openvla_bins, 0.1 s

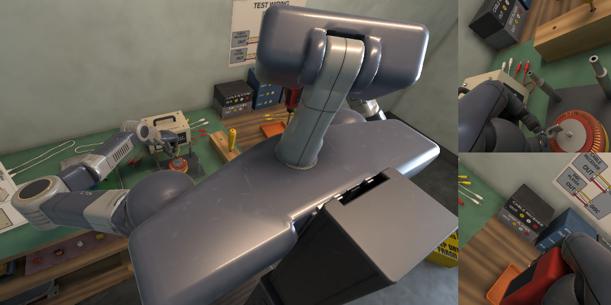R 241 -215 863, -8 68 73, -49 -66 57, 36, tips 16 13 124, 20 64 127, 4 64 126, -13 55 121, -28 56 109. L -237 2 929, -5 65 76, -52 63 -58, 0, tips 16 -40 124, 17 -52 126, 6 -45 63, -11 -43 56, -22 -42 50. Base. Camera 789, 8 -68 -73

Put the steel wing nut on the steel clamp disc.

128 128 128 128 128 128 55 128 128 128 128 128 128 128 128 128 128 128 128 128 128 128 130 131 128 130 130 126 1 128 128 128 128 128 128 128 128 128 128 128 128 128 128 128 128 128 128
